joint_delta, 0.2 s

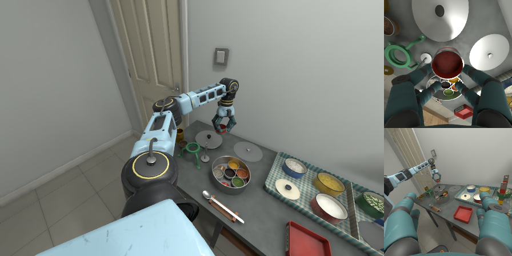R joints -22 51 42 136 130 -64 60, 360 -198 1148, 34 93 -15, 89 -37 -26, 112, tips 19 -66 131, 19 66 131, -19 66 131, -19 -66 131. L joints 81 74 -71 71 -90 101 -16, 463 520 991, -3 -10 -99, 98 -22 0, 49, tips 18 32 131, 19 -34 131, -19 -21 129, -19 22 129. Torso joints 685. Base. Head 66 36. Camera 87 81 1401, 32 74 -59, 92 -40 0

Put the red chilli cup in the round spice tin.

Ri500500500m500500500r500500500 L503509504525505510503485t500489498i499518496m500506499r500494499 E500500
